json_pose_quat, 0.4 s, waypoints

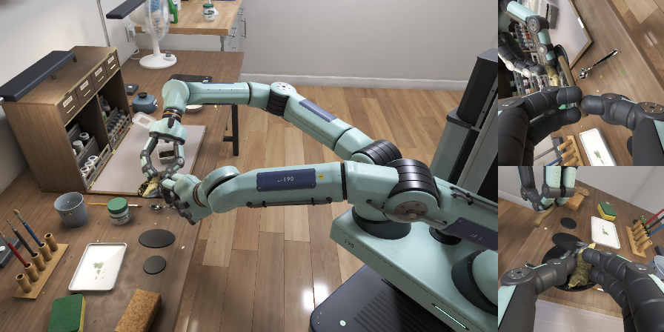R 552 -635 106, 65 56 -52, 74 -61 27, 10, tips 0 -17 176, 15 10 175, -15 22 179. L 578 -501 105, 6 -78 -62, -15 61 -78, 0, tips 0 12 159, 15 -8 159, -15 -11 160. Camera 893 182 775, -52 -61 -60, -76 65 0
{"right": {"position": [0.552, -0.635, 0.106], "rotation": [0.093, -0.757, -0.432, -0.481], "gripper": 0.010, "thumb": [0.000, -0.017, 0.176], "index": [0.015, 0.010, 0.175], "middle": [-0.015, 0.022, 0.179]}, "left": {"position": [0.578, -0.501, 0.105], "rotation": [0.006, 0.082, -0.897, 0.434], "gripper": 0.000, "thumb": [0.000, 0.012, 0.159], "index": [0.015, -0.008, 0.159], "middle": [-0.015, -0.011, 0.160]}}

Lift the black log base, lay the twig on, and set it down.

{"right": {"position": [0.562, -0.589, 0.105], "rotation": [0.160, -0.692, -0.529, -0.464], "gripper": 0.000, "thumb": [0.000, -0.009, 0.173], "index": [0.015, 0.010, 0.176], "middle": [-0.015, 0.008, 0.174]}, "left": {"position": [0.574, -0.498, 0.107], "rotation": [0.002, 0.077, -0.905, 0.418], "thumb": [0.000, 0.009, 0.157], "index": [0.015, -0.007, 0.159], "middle": [-0.015, -0.007, 0.158]}}
